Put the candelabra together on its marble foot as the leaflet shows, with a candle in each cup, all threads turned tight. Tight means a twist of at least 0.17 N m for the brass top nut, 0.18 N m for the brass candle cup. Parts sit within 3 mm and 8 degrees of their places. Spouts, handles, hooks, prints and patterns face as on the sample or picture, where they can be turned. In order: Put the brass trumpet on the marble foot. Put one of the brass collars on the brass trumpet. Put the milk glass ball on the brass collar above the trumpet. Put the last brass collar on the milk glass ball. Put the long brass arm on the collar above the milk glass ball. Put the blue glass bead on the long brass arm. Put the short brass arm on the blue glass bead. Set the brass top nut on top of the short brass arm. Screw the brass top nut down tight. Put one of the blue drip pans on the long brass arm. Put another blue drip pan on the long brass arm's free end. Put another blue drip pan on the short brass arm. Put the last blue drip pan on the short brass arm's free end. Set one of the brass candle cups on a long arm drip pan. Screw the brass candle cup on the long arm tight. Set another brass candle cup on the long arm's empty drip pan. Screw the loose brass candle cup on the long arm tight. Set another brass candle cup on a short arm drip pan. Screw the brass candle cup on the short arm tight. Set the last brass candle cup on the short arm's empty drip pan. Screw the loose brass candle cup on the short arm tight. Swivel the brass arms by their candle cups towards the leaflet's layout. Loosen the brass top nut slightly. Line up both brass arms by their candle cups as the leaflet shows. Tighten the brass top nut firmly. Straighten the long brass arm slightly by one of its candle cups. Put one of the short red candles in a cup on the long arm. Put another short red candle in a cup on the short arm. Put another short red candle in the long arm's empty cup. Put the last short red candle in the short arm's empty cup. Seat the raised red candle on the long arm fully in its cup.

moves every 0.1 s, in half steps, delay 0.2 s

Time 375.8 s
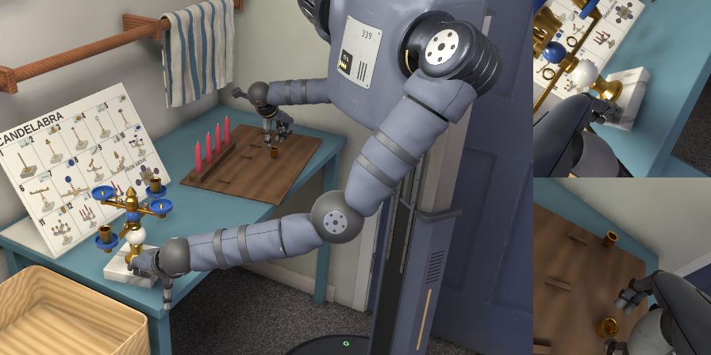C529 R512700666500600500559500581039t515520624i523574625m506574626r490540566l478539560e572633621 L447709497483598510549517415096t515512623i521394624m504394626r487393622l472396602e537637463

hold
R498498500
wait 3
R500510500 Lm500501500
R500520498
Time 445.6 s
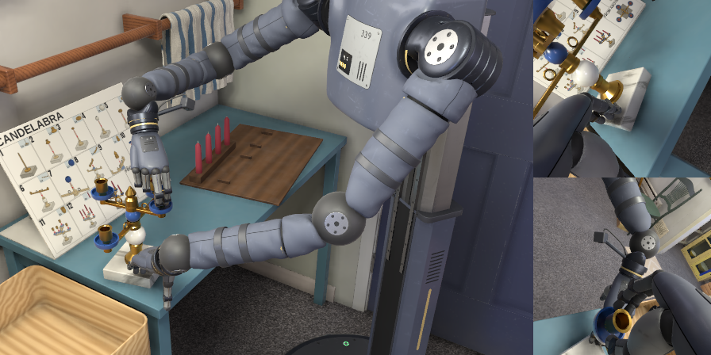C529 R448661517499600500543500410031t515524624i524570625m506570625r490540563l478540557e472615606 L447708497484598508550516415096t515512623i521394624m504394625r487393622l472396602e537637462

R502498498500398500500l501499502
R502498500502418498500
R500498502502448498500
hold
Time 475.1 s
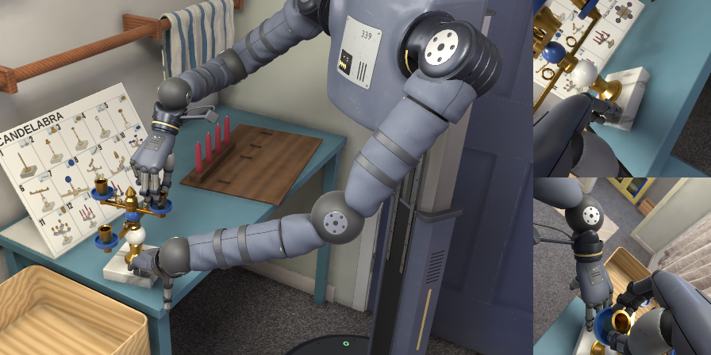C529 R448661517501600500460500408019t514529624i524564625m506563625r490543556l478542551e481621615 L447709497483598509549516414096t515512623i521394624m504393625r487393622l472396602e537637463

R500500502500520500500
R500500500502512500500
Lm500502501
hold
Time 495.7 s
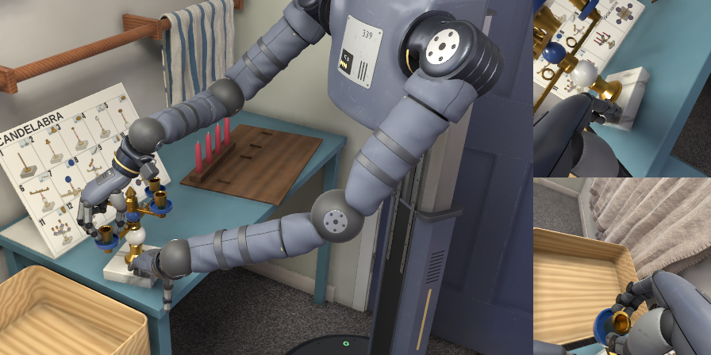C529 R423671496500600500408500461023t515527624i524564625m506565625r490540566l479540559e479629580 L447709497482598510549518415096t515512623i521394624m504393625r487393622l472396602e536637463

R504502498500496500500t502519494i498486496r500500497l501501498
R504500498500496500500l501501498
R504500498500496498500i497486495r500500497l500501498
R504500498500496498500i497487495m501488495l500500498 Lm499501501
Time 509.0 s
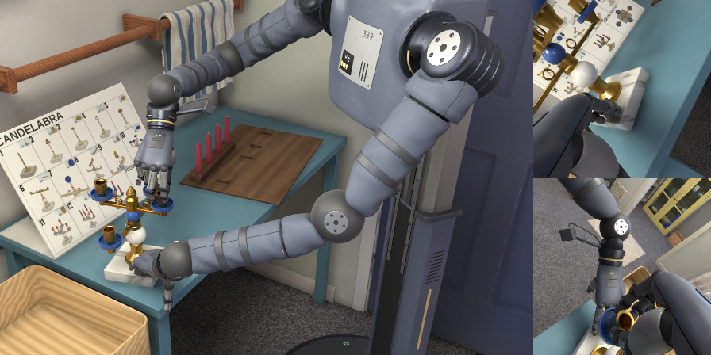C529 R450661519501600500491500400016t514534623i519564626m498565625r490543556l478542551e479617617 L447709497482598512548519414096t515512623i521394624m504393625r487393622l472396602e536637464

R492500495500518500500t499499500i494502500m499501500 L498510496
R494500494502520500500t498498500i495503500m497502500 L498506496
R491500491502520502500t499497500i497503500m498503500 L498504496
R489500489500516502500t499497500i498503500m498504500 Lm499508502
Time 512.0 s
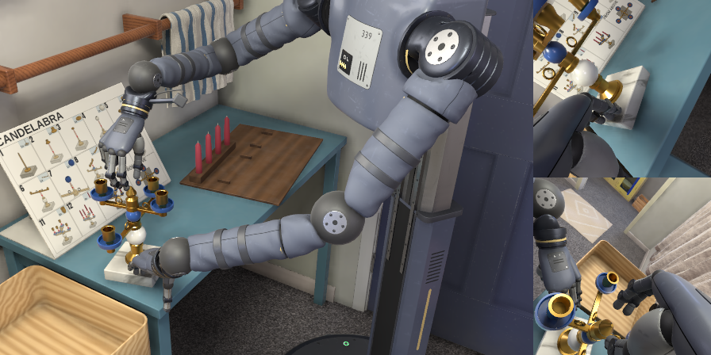C529 R431655523500600500458500409034t515522624i524571626m506572625r490540566l479539560e476615615 L447709497483598510549517415096t515512623i521394624m504394625r487393622l472396602e537637462

R500534500 Lm500502501
R500534498
R500532498
R500528500
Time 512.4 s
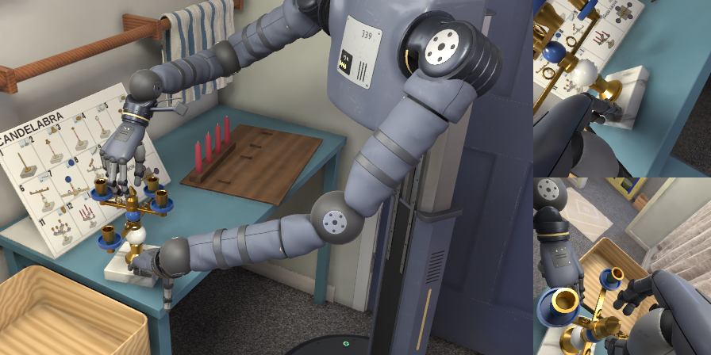C529 R431661523500600500458500409034t515522624i524571626m506572625r490540566l479539560e477616615 L447709497483598510549517415096t515512623i521394624m504394625r487393622l472396602e537637462

R500524502 Lm500502501
R500520500
R498514500
R498506500 Lm500502501
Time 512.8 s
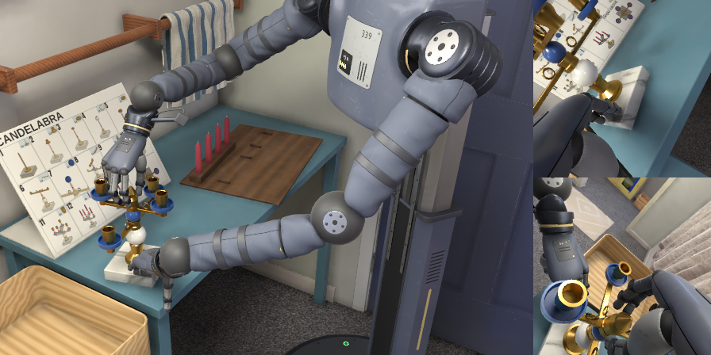C529 R431666523500600500458500409034t515522624i524571626m506572625r490540566l479539560e479618615 L447709497483598510549517415096t515512623i521394624m504394625r487393622l472396602e537637462

hold
hold
R500498500502498502500t500505500i500493500m500495500
Lm500502501
R498500500500496500500t500505500i500493499m500495500
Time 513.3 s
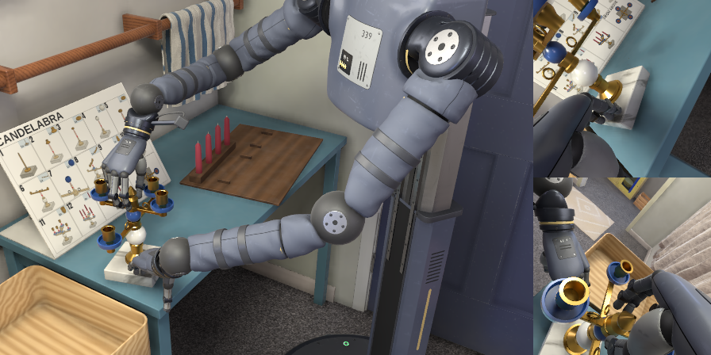C529 R431668523500600500458500409034t515522624i524571626m506572625r490540566l479539560e479619614 L447709497483598510549517415096t515512623i521394624m504394625r487393622l472396602e537637462

Rt500504500i500493499m500495500
R498500500t500499500i500494500m500495500
R498500500500502500500i499500500m500495500
Rt500506499i499498499m500498499
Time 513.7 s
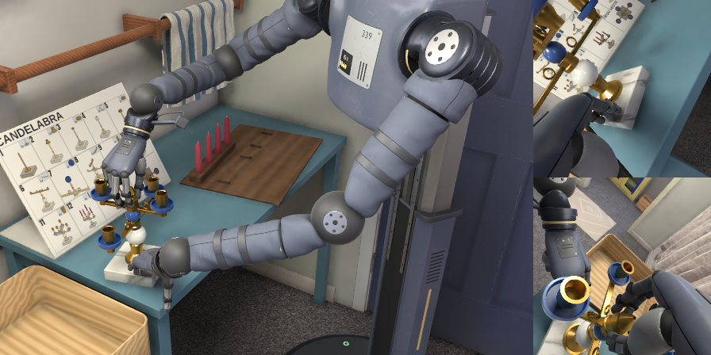C529 R431667523500600500461500408022t515527625i525563626m506565626r490540566l479539560e479619614 L447709497483598510549517415096t515512623i521394624m504394625r487393622l472396602e537637462

R500500502500502500500t501515496i498495497m500496497r500500497l500500498
R500500502t501521494i499491497m500493496
R498500500500498500500t501515496i499493498m500493497r500500497l501500497
R498500500500490500500i499492498r500500497l501500497
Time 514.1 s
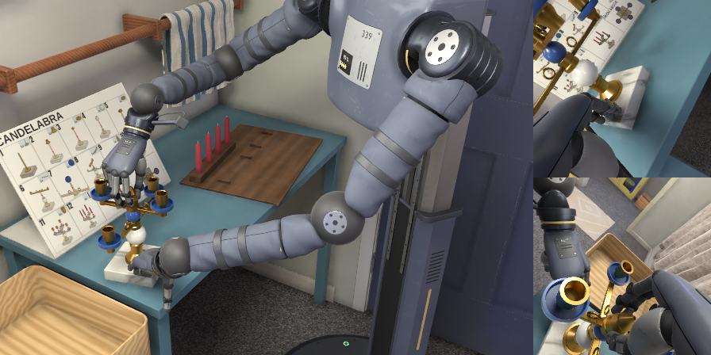C529 R431667523500600500459500409020t515528624i524562625m506564626r490540566l479539559e479619614 L447709497483598510549517415096t515512623i521394624m504394625r487393622l472396602e537637462

R498500498500482500500r500500497
R498500498500478500500r500500497l500500498
R500500500500478500500t499515496r500500497l500500498
R500498500500486500500t499516495m500493497l500500498
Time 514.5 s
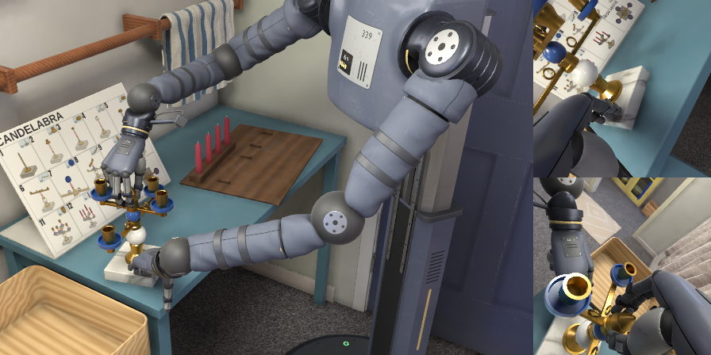C529 R431667523499600500466500406019t516529624i524562625m506563625r490540561l479539555e478618614 L447709497483598510549517415096t515512623i521394624m504394626r487393622l472396602e537637462

Rt498518494i498491497m500492497r500501497l500501498 Lm500501500
Rt498520493i498489496m500491496
Rl500501499
Rr499501499l500501499 L500506500
hold
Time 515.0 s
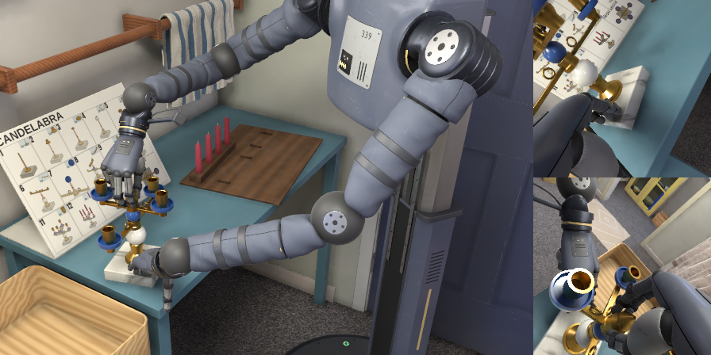C529 R431667523499600500476500403018t518529624i524562625m506563625r490541557l479540552e477617614 L447709497483598510549517415096t515512623i521394624m504394625r487393622l472396602e537637462

hold
Ri498490497r500501499l500501499
R500498498 Lm500501501
hold
Rt497520494r500501500
hold
R500498498500492500500
R500498498500482500500
R498498498500474500500
R498498498500472500500t496520493m499492497
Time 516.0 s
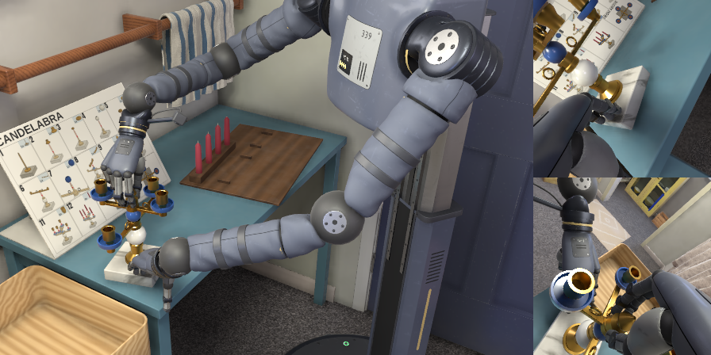C529 R431667523499600500478500402018t517529624i524562625m506563625r490543556l478542551e477617613 L447709497483598510549517414096t515512623i521394624m504394625r487393622l472396602e537637462

R500498498500478500500 Lm499500501
Rt493520493m500494498
hold
R498498500
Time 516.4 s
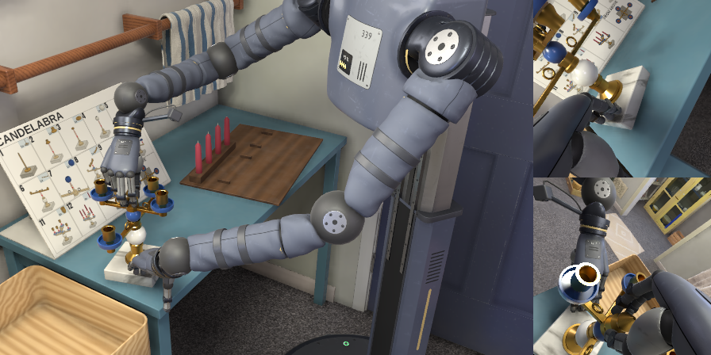C529 R431667523499600500495500400017t519529624i523561625m505561625r490543556l478542551e475617611 L447709497483598510549517414096t515512623i521394624m504394625r487393622l472396602e537637462

hold
R498498500500490500500t492520493
R498498500500478500500
R498498500500470500500
R498498498500468500500t490520492
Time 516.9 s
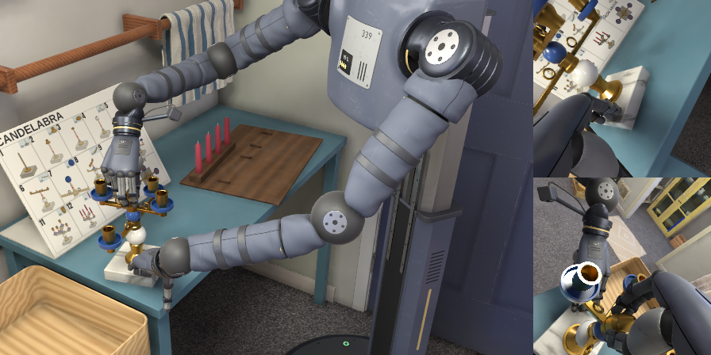C529 R431667523499600500497500400018t519529624i523561625m506562625r490543556l478542551e475616611 L447709497483598510549517414096t515512623i521394624m504394626r487393622l472396602e537637462

R498498498500474500500
R498498498500486500500 Lm500500499
R498498498
hold
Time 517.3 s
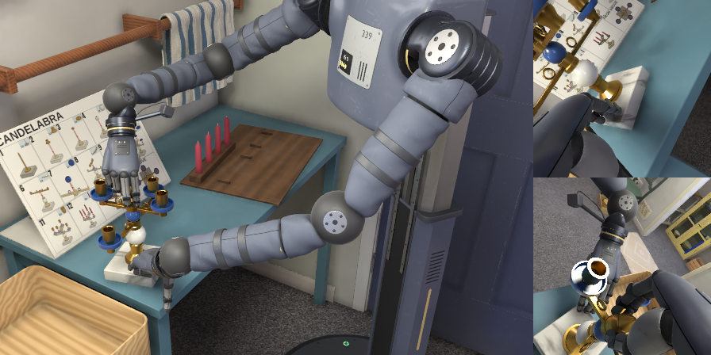C529 R431667523499600500519500402018t518529624i523561625m506562625r490543556l478542551e473616607 L447709497483598510549517414096t515512623i521394624m504394626r487393622l472396602e537637462

Lm500500501
R498498498500494500500
R498498498500484500500
R498498498502478500500
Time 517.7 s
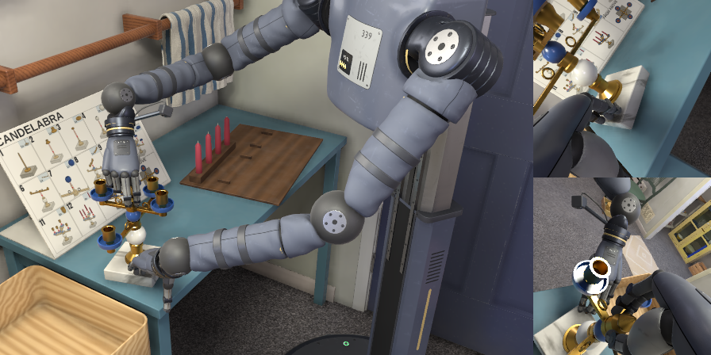C529 R431667523499600500521500402018t517529624i523561625m506562625r490543556l478542551e473616607 L447709497483598509549517414096t515512623i521394624m504394625r487393622l472396602e537637462

R498498498502476500500t491520493i499492497m500493497
R496498498500482500500
hold
hold
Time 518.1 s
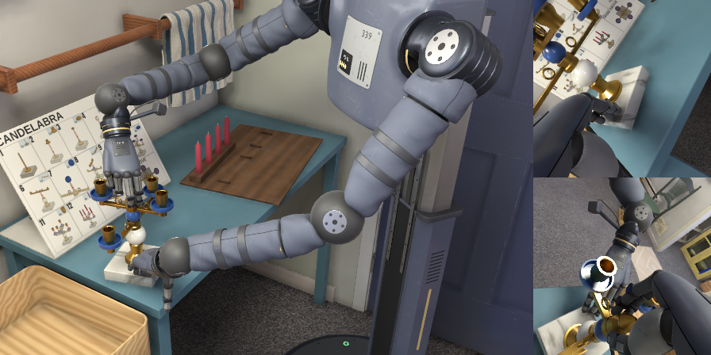C529 R432667523499600500536500407018t515529624i524560625m506563625r490543556l478542551e471615604 L447709497483598510549517414096t515512623i521394624m504394625r487393622l472396602e537637462

Rt495515495i499495498m500494498
Rt499505499i500498500m500498500
R496498498500502500500t501499500i500501500m500501500
R496498498500504500500t500498500i500502500m500502500
Rt499497500i500504500m500503500
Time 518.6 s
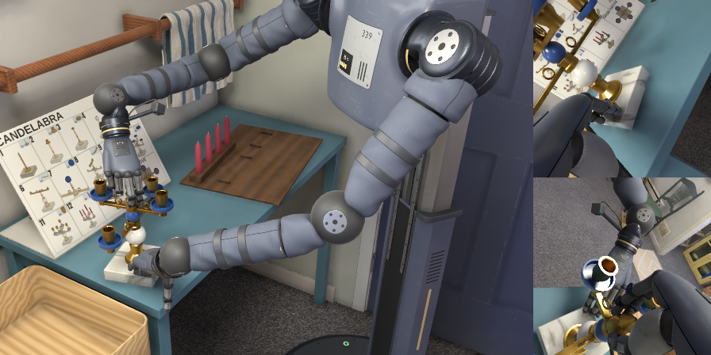C529 R432667523499600500537500407019t514528624i524560625m506563625r490543556l478542551e471615603 L447709497483598509549517414096t515512623i521394624m504394625r487393622l472396602e537637462

R498500500502504500500t499497500i500504500m500504500 Lm500500501
R500496500502510500500t500494500i500509500m500507500r500498503l500498504
R500488500500518498500i500508500m500506500r500497504l500499503
R500474502500526498500t501498500r500498506l501498506 Lm500501500
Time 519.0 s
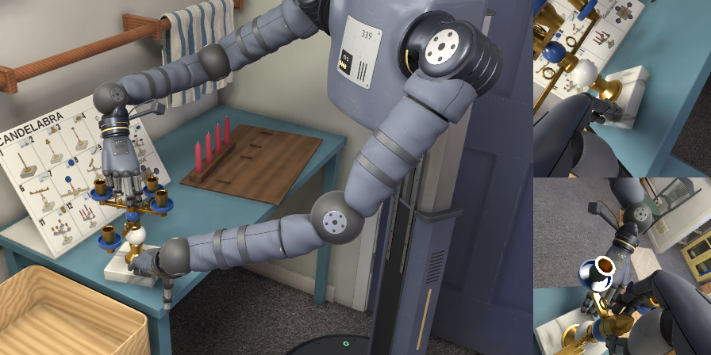C529 R431667523499600500535500406026t514524625i524564625m506566625r490543556l478542551e471615603 L447709497483598510549517414096t515512623i521394624m504393625r487393622l472396602e537637462

R498462502500532500500m500502500l501500503
R500458500500532500500l500500503
R500462500500528500500r500500502l500500502
R500476500500516500500r500500502e499486516
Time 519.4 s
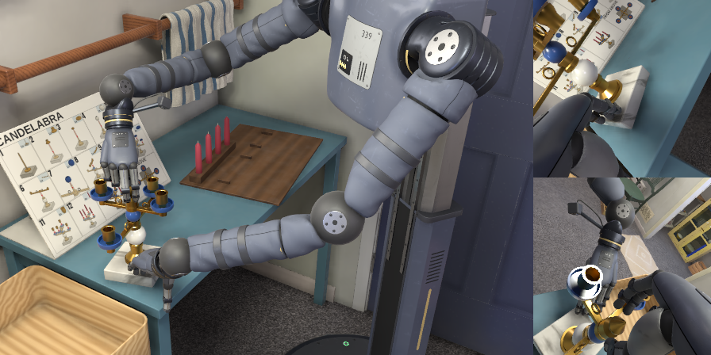C529 R431661523500600500517500401037t515520625i524572625m506572625r490540562l479540556e472614608 L447709497483598510549517415096t515512623i521394624m504393625r487393622l472396602e537637462

Rr500500502
R498500500r500500502l500500501
Lm500501501
hold
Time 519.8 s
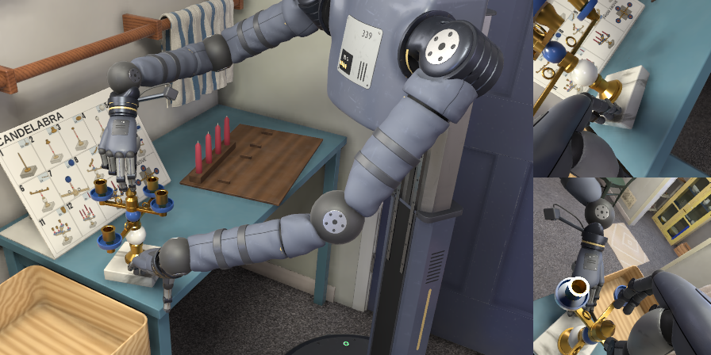C529 R431656523499600500504500400037t515521625i524572625m506573625r490540564l478540558e472612612 L447709497483598510549517415096t515512623i521394624m504393625r487393622l472396602e536637462

Rl501499501
hold
R498502500
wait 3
R508498499500506500500t500499500i500502500m500501500
R518494495500512500500
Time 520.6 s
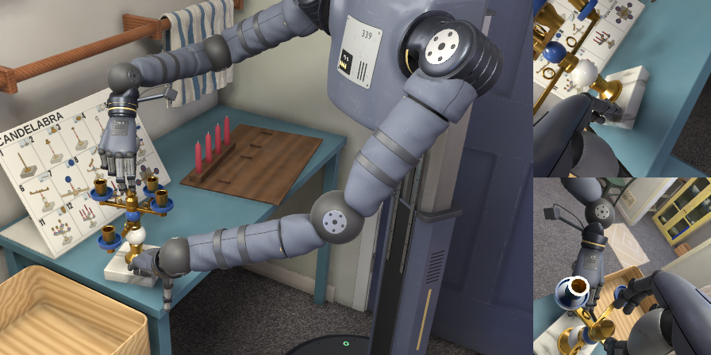C529 R431656523500600500504500400037t515521625i524572625m506573625r490540566l479539560e472612611 L447709497483598510549517414096t515512623i521394624m504394625r487393622l472396602e536637462

R533486493500522500500
R545482487500530500500
R555482484500530500500
R557486484500528500500
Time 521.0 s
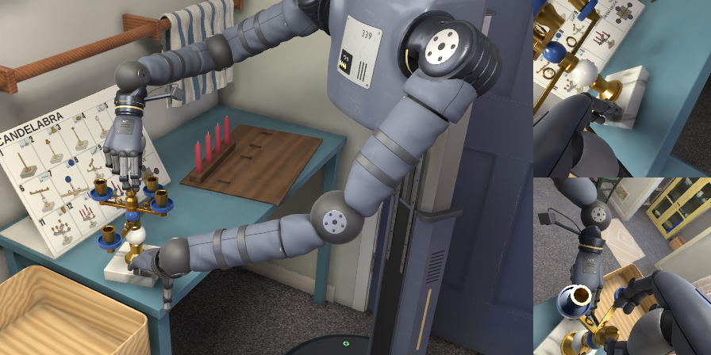C529 R435654522500600500494500400039t515520624i524574625m506574625r490540566l479539560e473612614 L447709497483598510549517414096t515512623i521394624m504394625r487393622l472396602e537637462

R545494487498520498500
R527498492498510498500
R512500497
hold
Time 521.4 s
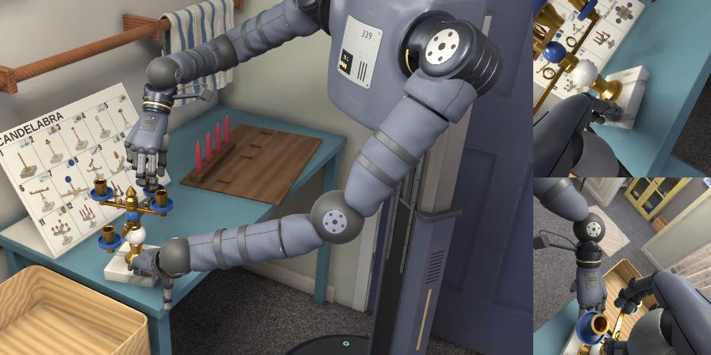C529 R447651518499600500474500403039t515520624i524574625m506574625r490540566l479539560e476613617 L447709497483598510549517415096t515512623i521394624m504393625r487393622l472396602e536637462

hold
Lm500501500
R498502500
R498512500502500500500
R500524500
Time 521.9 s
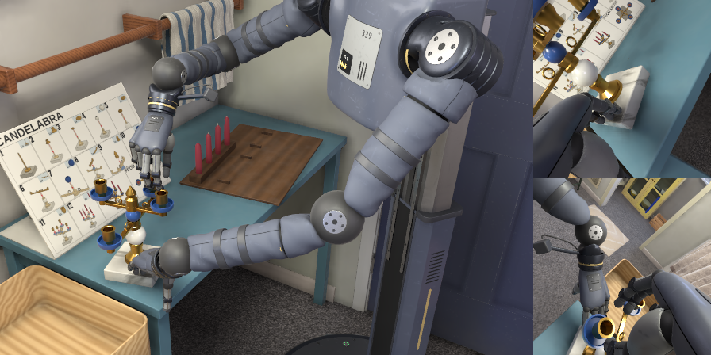C529 R449651518500600500473500404039t515520624i524574625m506574625r490540566l479539560e476614617 L447709497483598510549517414096t515512623i521394624m504393625r487393622l472396602e536637462

R500528498
R500528500
R500524500
R498520500
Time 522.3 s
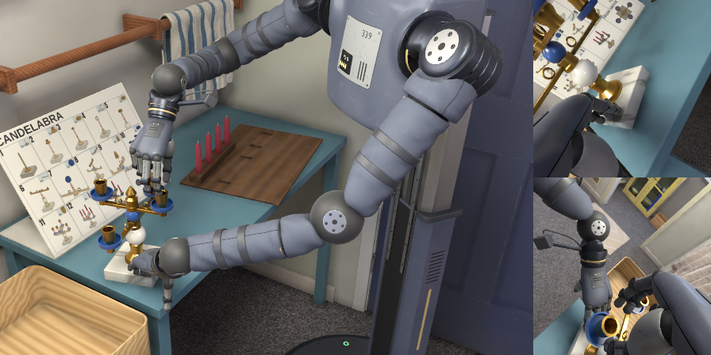C529 R449655518500600501473500404039t515520624i524574625m506574625r490540566l479539560e477615617 L447709497483598510549517415096t515512623i521394624m504393625r487393622l472396602e536637462

R498518500
R500518500 Lm500502501
hold
hold
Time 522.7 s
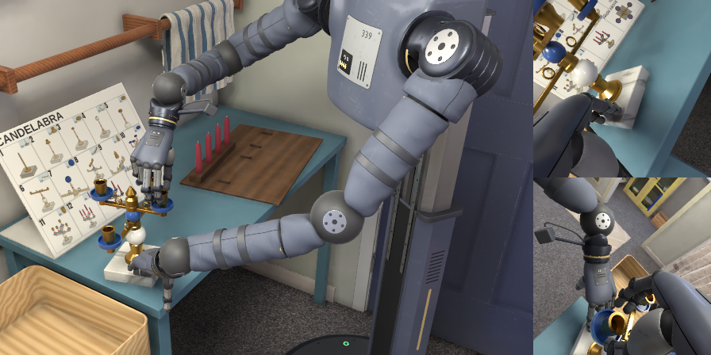C529 R449659518500600500473500404039t515520624i524574625m506574625r490540566l479539560e478617617 L447709497483598510549517415096t515512623i521394624m504393625r487393622l472396602e536637462

R498500500
hold
Rt500505500i500496500m500495500
Rt500506500i500495500 L500508500
R498500500500498500500m500495500 L500510500m500501501
Rt500505500i500495500m500495500 L502512500
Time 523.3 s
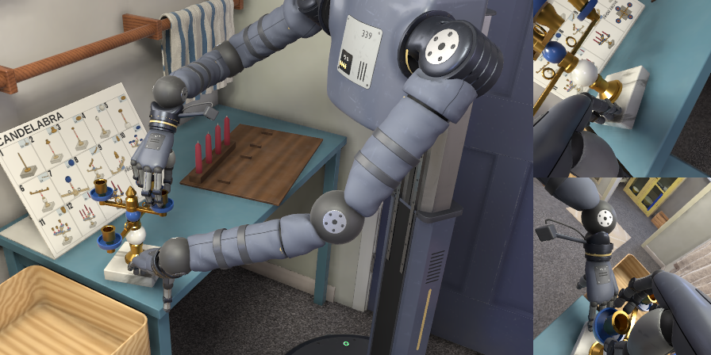C529 R449661518500600500473500404037t515521625i524573625m506573625r490540566l479539560e479617617 L447709497483598510549517414096t515512623i521394624m504394625r487393622l472396602e536637462

R498500500500502500500t500504500i500496500m500495500
Rt500504500i500495500m500495500 L500512500
R498502500500502500500t500499500i500495500m500494500
Ri500495500m500499499
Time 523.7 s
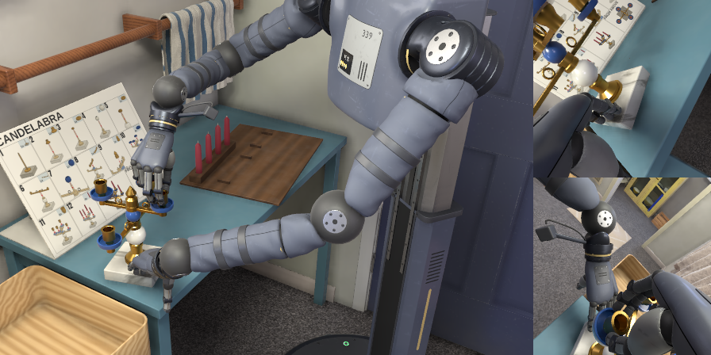C529 R449661518500600501473500404025t515527625i524567625m506566626r490540566l479539560e479617617 L447709497483598510549518415096t515512623i521394624m504394625r487393622l472396602e536637462

R498502502500498498500t500503499i499500500m500498499
Rt501513497i499498499m500495498r500500499l500500499 Lm500501502
R500502504500496500500t502521495i499494498m499491497r500500497l500500497 L502512500
R500500504500496500500t501518495l501500497
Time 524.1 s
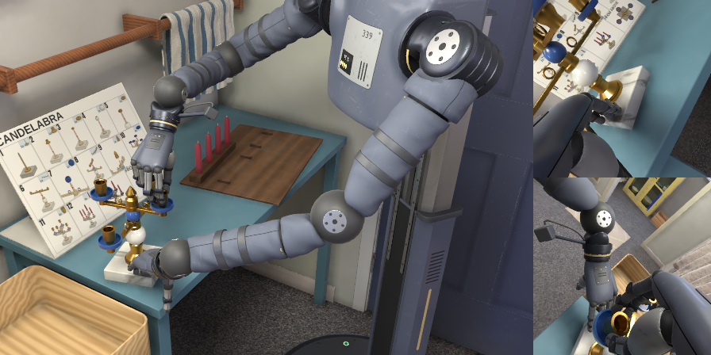C529 R449661518500600500473500404023t515525625i524563626m506564626r490540566l479539560e479617617 L447709497482598510549518415096t515512623i521394624m504394625r487393622l472396602e536637462

R500500504500496500500t501516495i499492497m500490496r500500497
R500500502500496500500i498491497r500500497l501501497
R500500502500496500500t501518494i498490497m500488495
R500500504500496500500t502520494i498489497m500487495r500500497l500500498 Lm499501500
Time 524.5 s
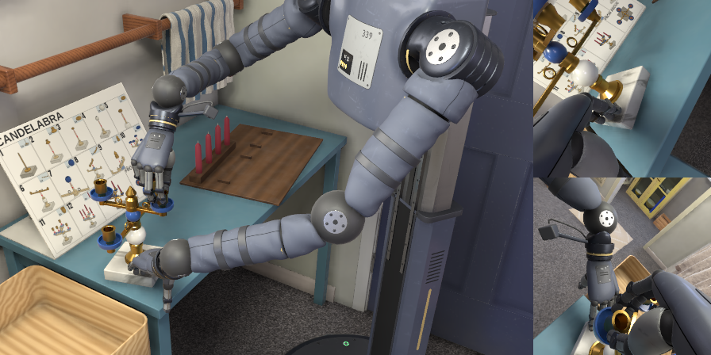C529 R449661518500600500475500403019t515530624i524564625m505564626r490540563l479539557e479617617 L447709497482598511549518415096t515512623i521394624m504394626r487393622l472396602e537637462

R500500504500494500500t502521493r500500497l500500498
R500500504t501521493l500500498
R502500506500496498500i498488496r500501498l500501498
R502500506500496498500
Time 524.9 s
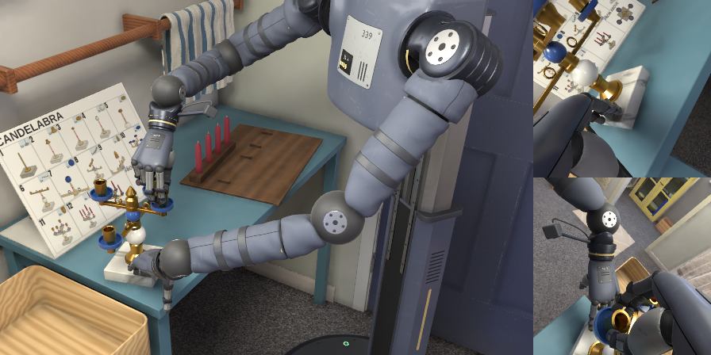C529 R449661519499600500479500402019t516530624i524564625m506565626r490540559l479539554e478616617 L447709497482598511549518415096t515512623i521394624m504393625r487393622l472396602e537637462

R502500506500496500500 Lm499502501
R500500504500496500500t500520493m499486494r499501499l500501499
hold
hold
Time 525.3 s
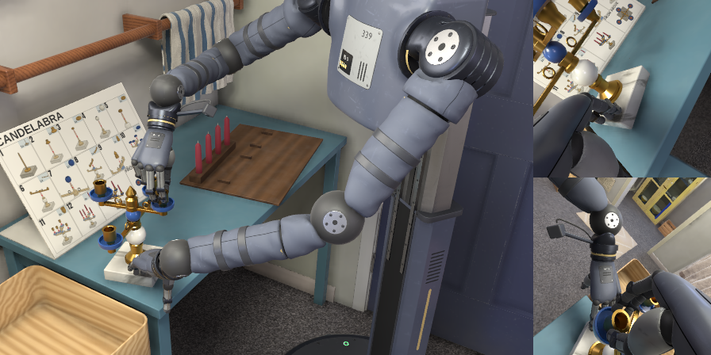C529 R449661519500600500482500402019t516531624i524564625m507565626r491541558l479540552e478616618 L447709497482598511549518415096t515512623i521394624m504393625r487393622l472396602e537637462

R500500504r500501499
R502500506500496500500
Li501501500m499502502
R502500506502496498500
R500500506502494498500
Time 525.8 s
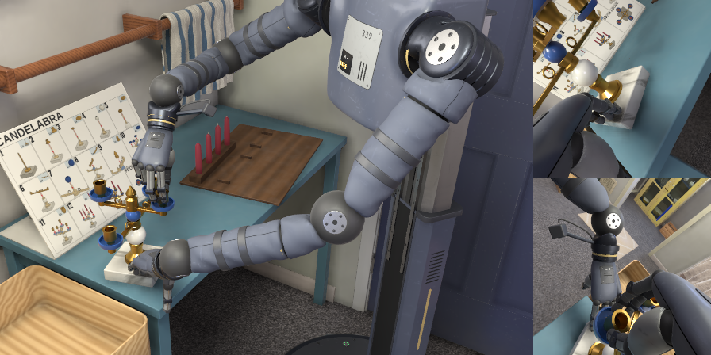C529 R449661519500600500483500401019t516531624i524564625m506564626r490542556l478541551e478615618 L447709497482598511549518415096t515512623i521394624m504393625r487393622l472396602e536637462

R500500506500494500500
R500500506500496500500 Li500499500
R500500506500496500500
R500500506500496500500
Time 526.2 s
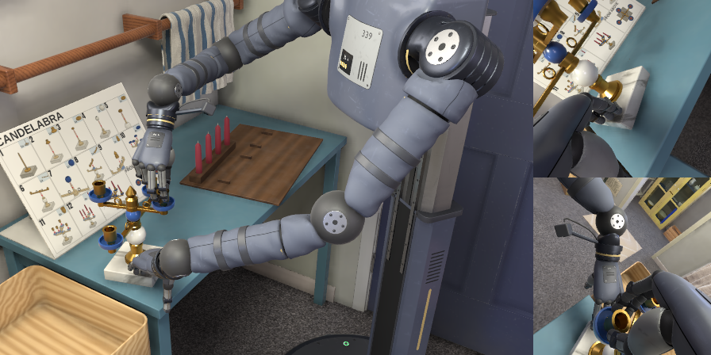C529 R449661520500600500487500401018t516531624i524564625m506564626r490542556l478541551e478615618 L447709497482598511549518415096t515512623i522395624m504394626r487393622l472396602e537637462

R500500506500496498500 Lm500502501
hold
hold
R500500502
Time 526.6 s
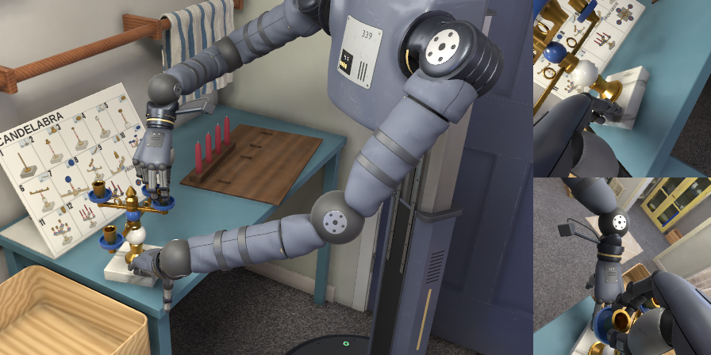C529 R449661521500600500490500401018t516531624i524564625m506564626r490542556l478541551e478615619 L447709497482598511549518415096t515512623i522394624m504394626r487393622l472396602e537637462

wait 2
Lm499502500
R500500500500502500500t499519493r500501499
R500500500500504500500
R500500500 Li499501500
R498500498500504500500
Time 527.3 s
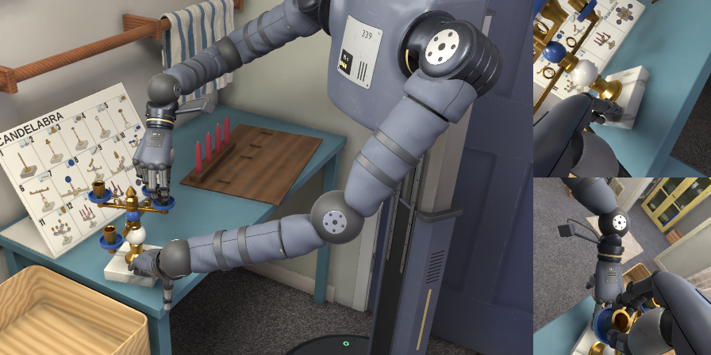C529 R449661521500600500489500401019t515530624i524564625m506564626r490543556l478541551e478615619 L447709497482598511549518415096t515512623i522394624m504393625r487393622l472396602e536637462

Lm500502502
R498500498500502500500
R498500498500504500500t500517495i498491497m500489496l500501500
Rt500520494i498490497m500489495
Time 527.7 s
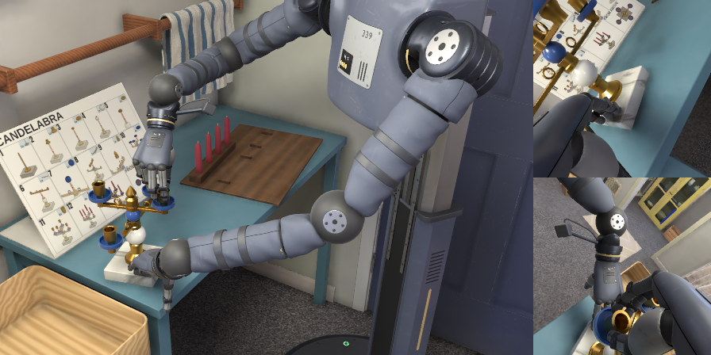C529 R449661520500600500486500401019t515530624i524563625m506564625r490543556l478541551e478615619 L447709497482598511549518415096t515512623i521394624m504394625r487393622l472396602e536637462

Rt499514496i498493498m500491497
hold
Rt500515496
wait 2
R498500498500502500500
hold
R498500498500502500500
